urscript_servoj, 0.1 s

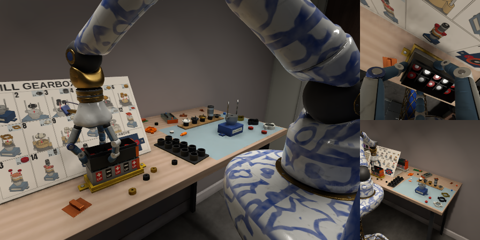R joints -66 44 -29 87 23 55 112, 420 378 83, 0 -2 -100, 15 -99 2, 60, tips 0 -35 145, 34 20 146, -34 20 146. Torso joints 592. Base. Camera -84 436 332, 81 -50 -30, -52 -85 2
servoj([-1.1472, 0.7677, -0.4987, 1.5219, 0.3995, 0.9683, 1.9570])
rq_move(148)
set_thumb([0.000, -0.035, 0.145])
set_index([0.034, 0.020, 0.146])
set_middle([-0.034, 0.020, 0.146])
set_torso([0.592])
set_base([0.000, 0.000, 0.0000])

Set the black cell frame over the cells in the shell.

servoj([-1.1467, 0.7725, -0.4965, 1.5235, 0.4015, 0.9611, 1.9560])
rq_move(174)
set_thumb([0.000, -0.001, 0.129])
set_index([-0.014, -0.005, 0.114])
set_middle([0.014, -0.004, 0.114])
set_base([0.000, 0.000, 0.0001])
